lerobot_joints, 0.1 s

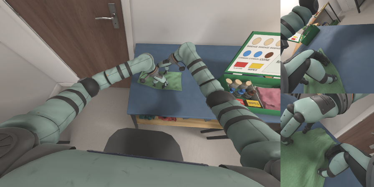R joints 56 22 -25 64 99 -96 -29, 571 -84 835, 0 0 -100, 9 100 0, 39, tips 13 13 104, 18 66 105, 4 66 105. L joints 61 19 -52 81 96 -79 -14, 461 -72 834, 0 0 -100, 8 100 0, 40, tips 12 -13 105, 18 -65 105, 3 -65 106. Torso joints 236. Base. Head 6 54. Camera 134 7 1341, 46 6 -88, 10 -99 -1
{"right_j1.pos": 55.8, "right_j2.pos": 22.5, "right_j3.pos": -25.5, "right_j4.pos": 64.5, "right_j5.pos": 99.1, "right_j6.pos": -95.6, "right_j7.pos": -28.7, "right_grip.pos": 49, "right_thumb_x.pos": 12.7, "right_thumb_y.pos": 13.5, "right_thumb_z.pos": 104.2, "right_index_x.pos": 17.8, "right_index_y.pos": 65.6, "right_index_z.pos": 104.9, "right_middle_x.pos": 3.8, "right_middle_y.pos": 65.5, "right_middle_z.pos": 105.2, "left_j1.pos": 60.7, "left_j2.pos": 18.9, "left_j3.pos": -52.0, "left_j4.pos": 81.2, "left_j5.pos": 96.0, "left_j6.pos": -79.2, "left_j7.pos": -13.8, "left_grip.pos": 49, "left_thumb_x.pos": 12.5, "left_thumb_y.pos": -13.1, "left_thumb_z.pos": 104.8, "left_index_x.pos": 17.8, "left_index_y.pos": -65.3, "left_index_z.pos": 105.2, "left_middle_x.pos": 3.4, "left_middle_y.pos": -65.2, "left_middle_z.pos": 105.6, "t1.pos": 235.7, "forward.pos": 0.0, "left.pos": 0.0, "turn_left.pos": 0.0, "pan.pos": 5.8, "tilt.pos": 54.4}

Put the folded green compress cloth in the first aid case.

{"right_j1.pos": 55.8, "right_j2.pos": 22.4, "right_j3.pos": -25.5, "right_j4.pos": 64.2, "right_j5.pos": 98.9, "right_j6.pos": -95.4, "right_j7.pos": -29.1, "right_grip.pos": 49, "right_thumb_x.pos": 12.2, "right_thumb_y.pos": 13.0, "right_thumb_z.pos": 104.2, "right_index_x.pos": 17.7, "right_index_y.pos": 65.8, "right_index_z.pos": 104.9, "right_middle_x.pos": 3.7, "right_middle_y.pos": 65.6, "right_middle_z.pos": 105.2, "left_j1.pos": 60.7, "left_j2.pos": 18.7, "left_j3.pos": -52.0, "left_j4.pos": 81.0, "left_j5.pos": 95.9, "left_j6.pos": -79.1, "left_j7.pos": -13.9, "left_grip.pos": 49, "left_thumb_x.pos": 12.6, "left_thumb_y.pos": -12.9, "left_thumb_z.pos": 104.8, "left_index_x.pos": 17.8, "left_index_y.pos": -65.5, "left_index_z.pos": 105.2, "left_middle_x.pos": 3.5, "left_middle_y.pos": -64.5, "left_middle_z.pos": 105.6, "t1.pos": 235.7, "forward.pos": 0.0, "left.pos": 0.0, "turn_left.pos": 0.0, "pan.pos": 5.8, "tilt.pos": 54.4}
